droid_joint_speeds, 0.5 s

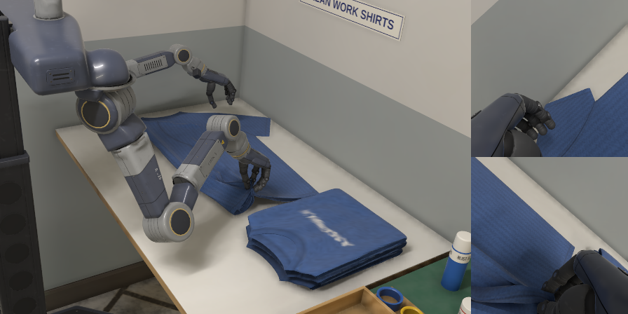R joints 46 31 -67 103 13 -80 29, 514 -166 862, 0 0 -100, 100 1 0, 0, tips 15 37 126, 22 53 126, 1 53 126, -13 48 122, -28 49 109. L joints 40 54 -48 62 49 -53 -15, 689 293 902, 20 -5 -98, -95 25 -21, 41, tips 15 -19 124, 21 -75 125, 4 -75 125, -12 -76 122, -27 -78 109. Torso joints 578. Base. Camera -302 -1289 1692, 49 73 -47, 85 -53 7

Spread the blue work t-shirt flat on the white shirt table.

[0.01, -0.07, -0.03, -0.11, -0.06, 0.14, -0.02, 1.00, 0.000, 0.000, 0.000, 0.000, 0.000, 0.000, 0.000, 0.000, 0.000, 0.000, 0.000, 0.000, 0.000, 0.000, 0.000, 0.00, 0.00, 0.00, 0.00, 0.00, 0.00, 0.00, 0.57, 0.000, 0.000, 0.000, 0.000, 0.000, 0.000, 0.000, 0.000, 0.000, 0.000, 0.000, 0.000, 0.000, 0.000, 0.000, 0.000, 0.000, 0.000, 0.000]
